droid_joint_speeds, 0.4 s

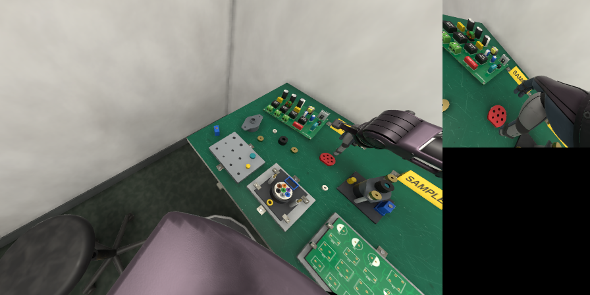R joints 95 48 -104 109 53 -72 82, 545 -170 851, 0 0 -100, 98 -20 0, 65, tips 12 1 104, 20 78 106, 6 78 105, -8 34 55, -18 33 50. Torso joints 551. Base. Camera 111 33 1259, 47 28 -84, 51 -86 0

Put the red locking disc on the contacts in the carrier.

[-0.20, -0.11, -0.18, -0.17, -0.26, 0.08, 0.38, 0.19, 0.000, 0.000, 0.000, 0.000, 0.000, 0.000, 0.000, 0.000, 0.000, 0.000, 0.000, 0.000, 0.000, 0.000, 0.000, -0.003, 0.000, 0.000, 0.000]
